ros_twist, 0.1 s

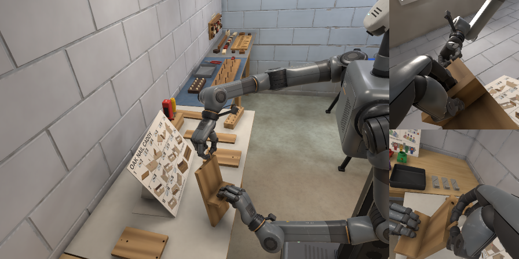R 568 212 271, -19 16 -97, 49 87 5, 0, tips 17 35 107, 25 55 109, 6 45 64, -13 42 57. L 501 259 143, 92 -34 -17, -12 15 -98, 9, tips 17 -32 123, 25 -58 125, 6 -57 124, -13 -55 121. Base. Camera 339 898 892, 31 -77 -57, -95 -31 -8

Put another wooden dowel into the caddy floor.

right_twist: {linear: {x: 0.000, y: 0.000, z: 0.000}, angular: {x: 0.00, y: 0.00, z: 0.00}}
right_gripper: {position: 0.003}
right_thumb: {thumb_x: -0.001, thumb_y: -0.010, thumb_z: 0.001}
right_index: {index_x: 0.001, index_y: 0.019, index_z: 0.002}
right_middle: {middle_x: 0.000, middle_y: 0.000, middle_z: 0.000}
right_ring: {ring_x: 0.000, ring_y: 0.000, ring_z: 0.000}
left_twist: {linear: {x: 0.000, y: 0.000, z: 0.000}, angular: {x: 0.00, y: 0.00, z: 0.00}}
left_gripper: {position: 0.000}
left_thumb: {thumb_x: 0.000, thumb_y: 0.000, thumb_z: 0.000}
left_index: {index_x: 0.000, index_y: 0.000, index_z: 0.000}
left_middle: {middle_x: 0.000, middle_y: 0.000, middle_z: 0.000}
left_ring: {ring_x: 0.000, ring_y: 0.000, ring_z: 0.000}
cmd_vel: {linear: {x: 0.000, y: 0.000}, angular: {z: 0.00}}
